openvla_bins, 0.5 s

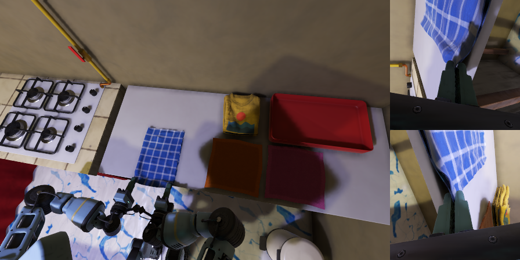R -124 271 852, 17 -70 70, -2 -71 -70, 3. L -302 249 882, 19 -69 70, 3 71 70, 3. Base. Camera 898, -11 -35 -93

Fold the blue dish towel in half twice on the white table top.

128 99 112 73 124 136 8 129 100 113 73 123 136 8 128 128 128
